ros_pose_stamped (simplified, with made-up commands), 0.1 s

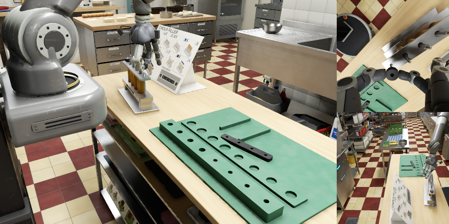R 465 361 1032, 1 2 -100, 73 68 2, 23, tips 0 -26 157, 30 103 173, 0 21 159, -30 99 175. Base. Camera -19 -650 1375, 46 78 -44, 86 -51 0
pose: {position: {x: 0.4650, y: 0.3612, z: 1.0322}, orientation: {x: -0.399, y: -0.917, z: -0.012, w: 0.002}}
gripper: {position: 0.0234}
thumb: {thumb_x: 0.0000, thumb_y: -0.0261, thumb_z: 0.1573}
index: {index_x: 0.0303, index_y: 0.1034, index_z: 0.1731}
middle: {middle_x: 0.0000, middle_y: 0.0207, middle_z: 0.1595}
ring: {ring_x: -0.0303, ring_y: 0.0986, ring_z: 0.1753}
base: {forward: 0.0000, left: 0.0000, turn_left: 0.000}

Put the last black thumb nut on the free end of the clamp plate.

pose: {position: {x: 0.4638, y: 0.3604, z: 1.0275}, orientation: {x: -0.399, y: -0.917, z: -0.012, w: 0.002}}
gripper: {position: 0.0087}
thumb: {thumb_x: 0.0000, thumb_y: -0.0197, thumb_z: 0.1550}
index: {index_x: 0.0303, index_y: 0.1088, index_z: 0.1690}
middle: {middle_x: 0.0000, middle_y: 0.0100, middle_z: 0.1550}
ring: {ring_x: -0.0303, ring_y: 0.0985, ring_z: 0.1753}
